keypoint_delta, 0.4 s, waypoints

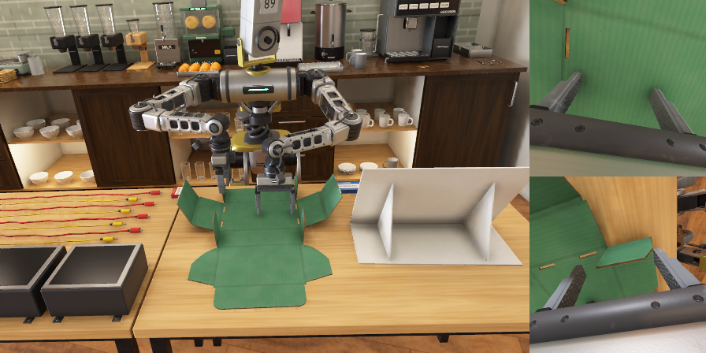R -166 626 1194, 0 100 1, 5 -1 100, 96. L 6 685 1092, 0 98 -18, -100 0 2, 96. Base. Camera 702, -2 46 89, 100 4 0

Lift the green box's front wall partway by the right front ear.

R500506505500499503500500494 L501502500498500500498501498 B500500500
